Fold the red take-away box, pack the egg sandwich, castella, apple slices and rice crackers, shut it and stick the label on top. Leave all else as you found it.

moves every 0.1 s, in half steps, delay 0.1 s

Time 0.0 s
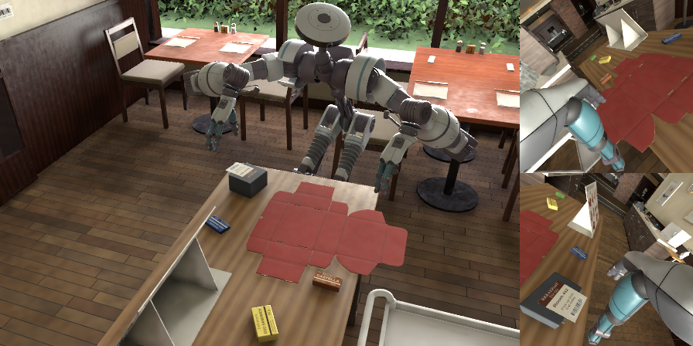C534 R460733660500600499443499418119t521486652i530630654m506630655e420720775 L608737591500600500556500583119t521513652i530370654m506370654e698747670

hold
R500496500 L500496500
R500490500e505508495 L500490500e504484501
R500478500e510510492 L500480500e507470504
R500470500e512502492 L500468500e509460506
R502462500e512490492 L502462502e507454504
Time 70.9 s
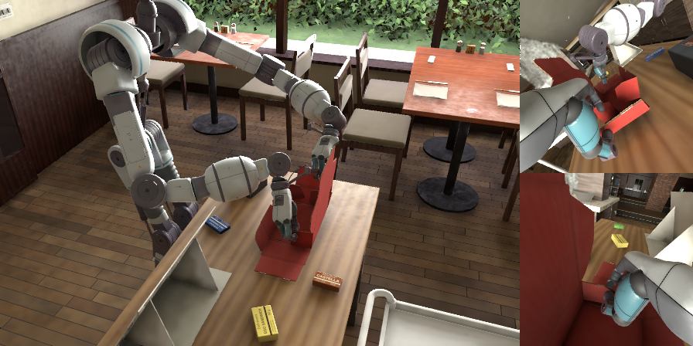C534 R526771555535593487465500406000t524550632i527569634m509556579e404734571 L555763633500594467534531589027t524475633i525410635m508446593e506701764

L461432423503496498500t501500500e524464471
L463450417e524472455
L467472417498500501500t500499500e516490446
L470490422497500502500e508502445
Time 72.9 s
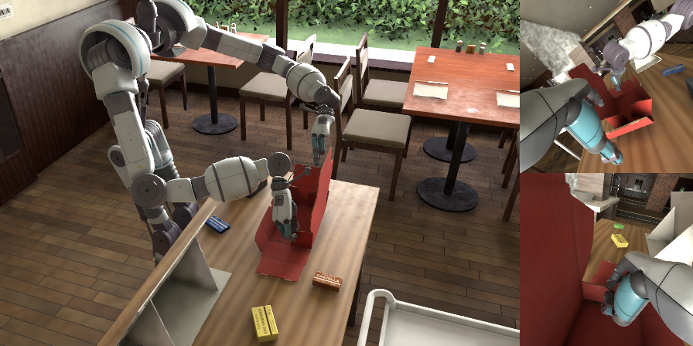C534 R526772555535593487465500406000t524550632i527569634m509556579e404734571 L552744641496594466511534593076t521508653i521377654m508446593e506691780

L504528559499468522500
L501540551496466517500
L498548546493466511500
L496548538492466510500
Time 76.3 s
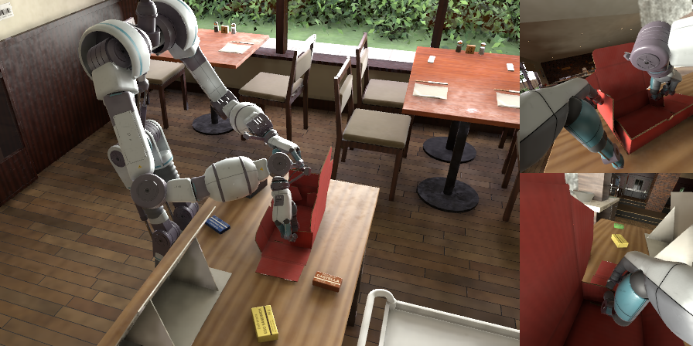C534 R526771555535593487465500406000t524550632i527569634m509556579e404734571 L526757628520582447422546542082t522511653i522373653m508446593e452747773

hold
Li500503500
Li500504501
Li500504501
Li500505502
Li500506502
Li501506501
hold
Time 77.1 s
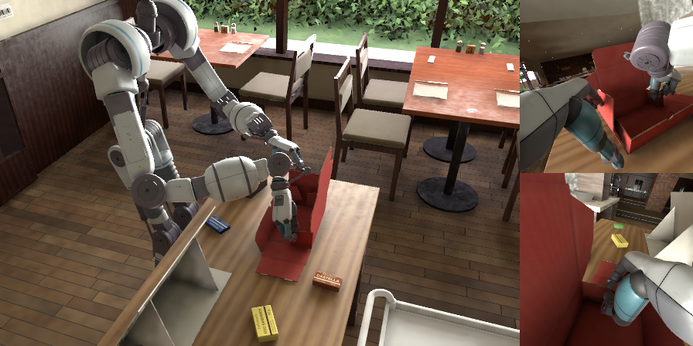C534 R526771555535593487465500406000t524550632i527569634m509556579e404734571 L526757628520583447422546542079t522511653i521379655m508446593e452747773

hold
Li500501501
Li500502501
hold
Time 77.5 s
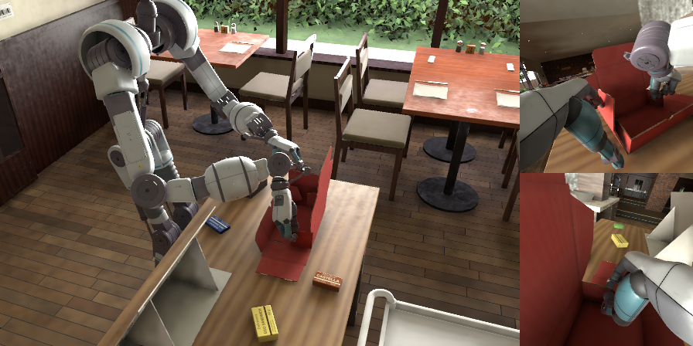C534 R526771555535593487465500406000t524550632i527569634m509556579e404734571 L526757628520583447422546542077t522511653i522383656m508446593e452747773

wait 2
Li501500500
hold
Li501499500
Li500499500
hold
Li500499499
hold
Li500499499
Li500499500
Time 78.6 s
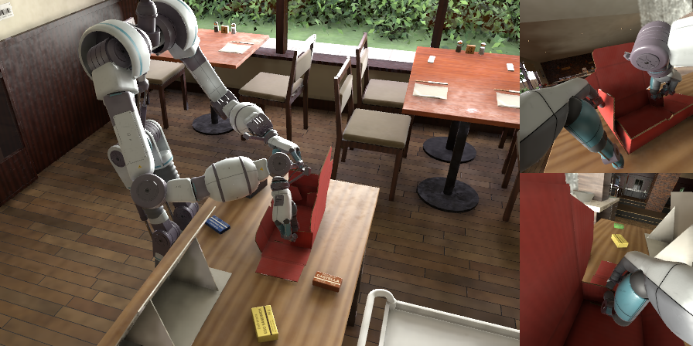C534 R526771555535593487465500406000t524550632i527569634m509556579e404734571 L526757628520583447422546542077t522511653i522383655m508446593e453747773

Li500501501
Li500502501
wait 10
Li500500499
Li500499500
Li500499500
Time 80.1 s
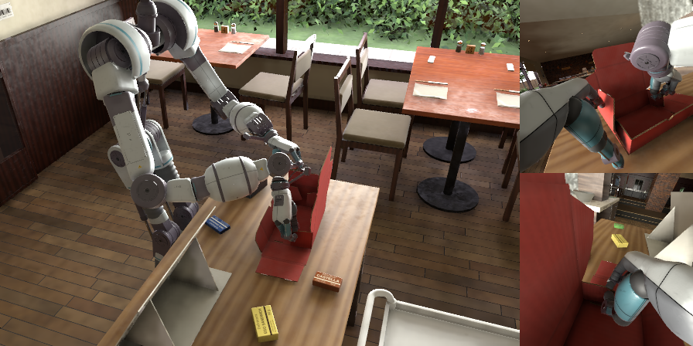C534 R526771555535593487465500406000t524550632i527569634m509556579e404734571 L526757628520583447422546542076t522511653i522384655m508446593e452747773

Li500501500
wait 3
Li501501501
Li501502501
hold
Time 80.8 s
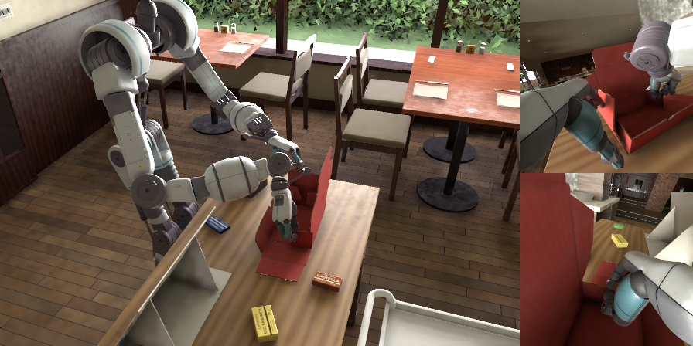C534 R526771555535593487465500406000t524550632i527569634m509556579e404734571 L526757628520583447422546542076t522511653i522384656m508446593e453747773

hold
hold
L491504489496490498500
L482508478494478494500t500498500i500502500
L478512469494470494500t499500500i500499500
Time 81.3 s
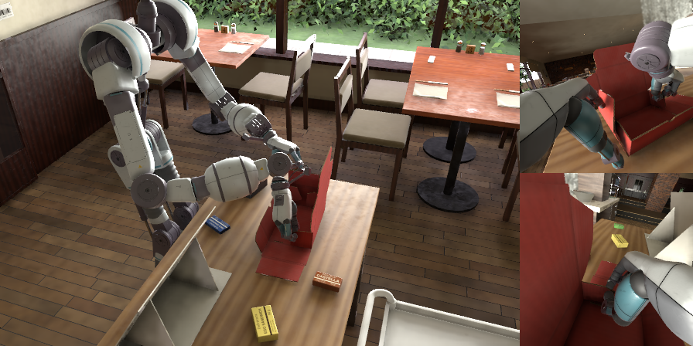C534 R526771555535593487465500406000t524550632i527569634m509556579e404734571 L525757627522581446420547538075t522511653i522385656m508446593e450749771

L486506466494470494500t500499500i500501500
L492504468497472495500e418534414
L495504473498476497500t500497501i500503501e450520432
L498504478498484497500e481508458
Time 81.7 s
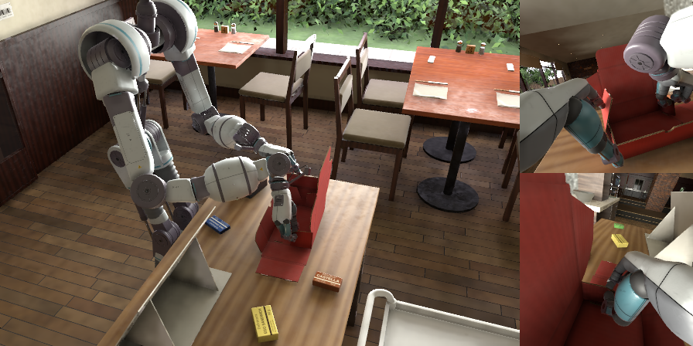C534 R526771555535593487465500406000t524550632i527569634m509556579e404734571 L523758620535579449416551520073t521509653i522386656m508446593e431759754

L500504481499492498500t500497500i500499500e502502480
L504500488t500499500i499493499e515498493
L504500491502504499500t500493502i499500500m500500498e521496503
L505500492502510499500t500481503i501515501m500500496
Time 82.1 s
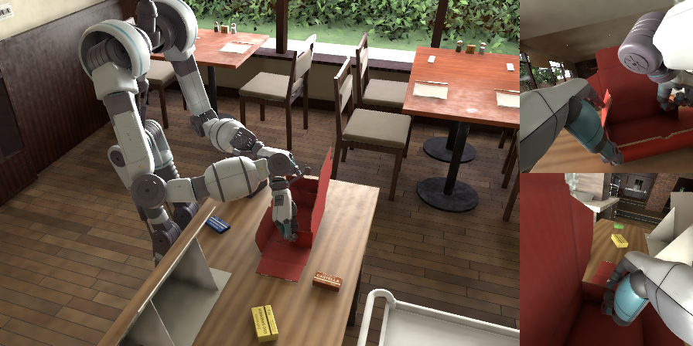C534 R526771555535593487465500406000t524550632i527569634m509556579e404734571 L523759617539578451416552516073t521507654i521383656m508446593e430760749

L506500494500512500500t501466502i503532500
L507500496500510500500t501465500i503533498m500500496
L506502494501510502500t501475498i502523497m500500496
L505502492501512502500t501483494i502515495m500500496
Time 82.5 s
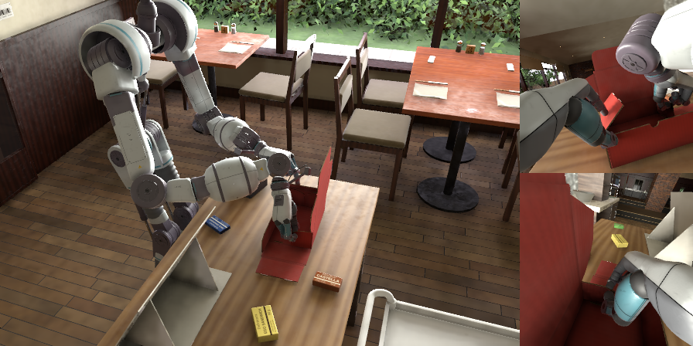C534 R526771555535593487465500406000t524550632i527569634m509556579e404734571 L524758616536578449418552522024t522474656i523414656m508445587e435758752

Rt504517490i504482488 L506502491501514502500t501494496i501504497m500500496
L506504491503514501500t500500497i500500496m500500496
L505506492503512501500t499506500i499494498m500500496
L504504495500508500500t499511501i499489499m500500497
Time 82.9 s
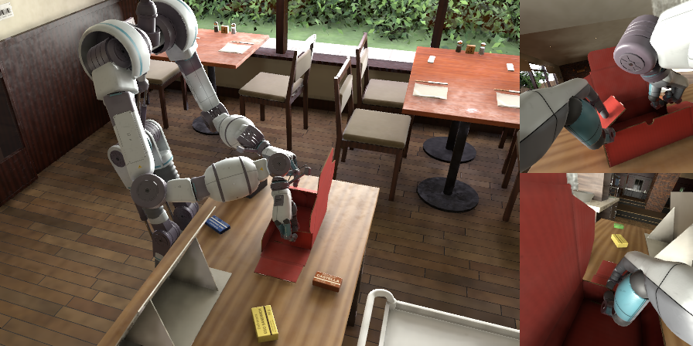C534 R526771555535593487465500406000t524550632i528569634m509556579e404734571 L525758615531579447420551530013t523466652i524420651m509445582e442756755

Lt498517502i498483503m500499498
Lt499511501i498485503m500499498
Lt499507500i499495498m500499500
Lt500508500i500497499m500500502
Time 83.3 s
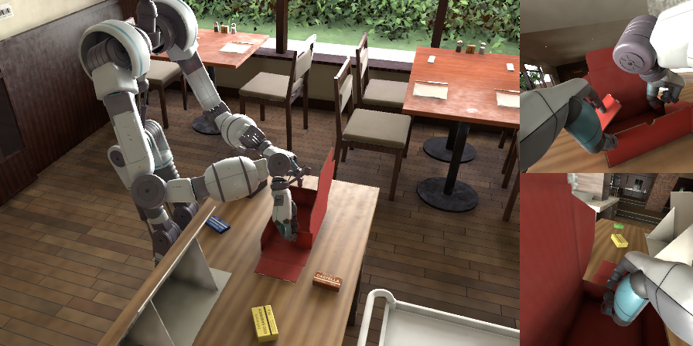C534 R525772555535593487465500406000t524550632i528569634m509556579e404734571 L525759614529579446420552531038t521481653i522402653m509444579e444755757

Lt500504500i500495501m500501504
Lt500506500i500496502m500501505
Lt500504500i500495502m500501505
Lt500504500i500496501m500500504
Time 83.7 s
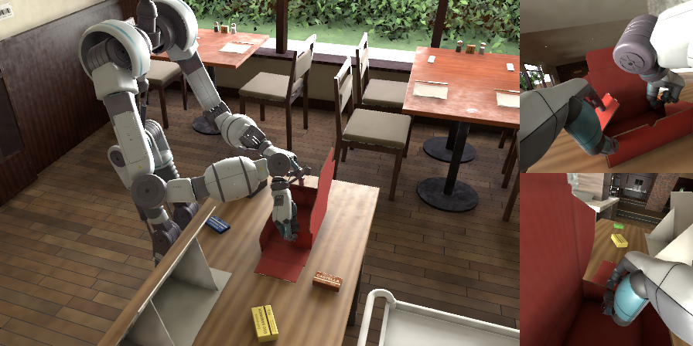C534 R525771555535593487465500406000t524550632i528569634m509556579e404734571 L525759614529579446420552531047t521488653i521397653m508445584e444755757

Lm500500503
Lt500497500i501506496m500500503
Lt500501500i501505498
L505502492506508506500i500503499m500500502
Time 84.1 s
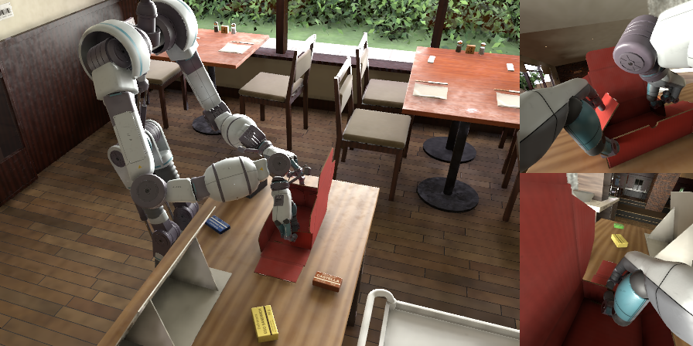C534 R526771555535593487465500406000t524550632i528569634m509556579e404734571 L525759614530579446420552531049t521490653i521396652m508446588e444755757

L512506485511522514500t500503500i500497502m500500502
L517508482516530518500t500504500i500493503m500500503
L514512482517530520500i501493502m500500503
L508514483521526522500t500502500i501496501e611430504
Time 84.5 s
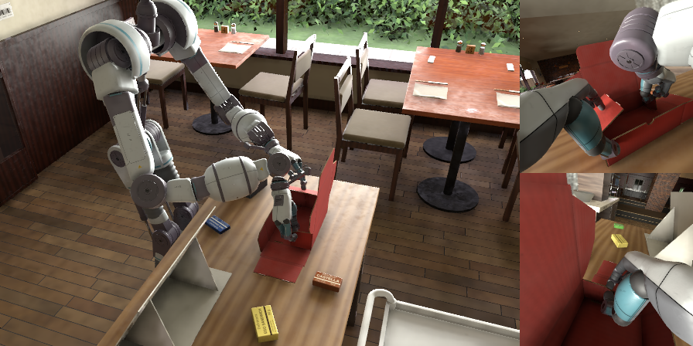C534 R526771555535593487465500406000t524550632i528569634m509556579e404734571 L526760612515585449422542546056t522494653i521390654m508446591e458748759

L507516484522520524500i501498500e598436491
L507516489522510524500
L507520493523500521500
L508512497517496515500
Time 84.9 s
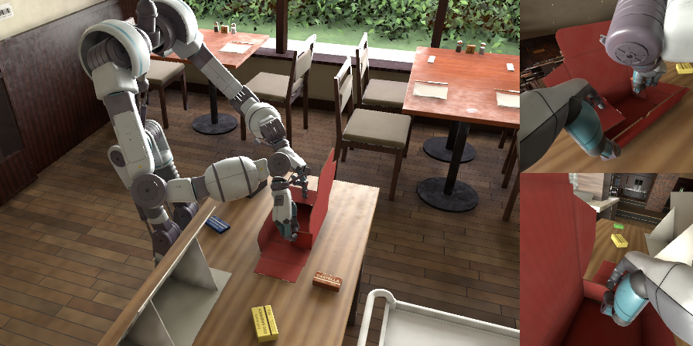C534 R525772555535593487465500406000t524550632i528569634m509556579e404734571 L527764610497592461422522559059t522496653i522387654m508446593e476737758

Li500501501
Li499502501
hold
Lt500496500i500504500
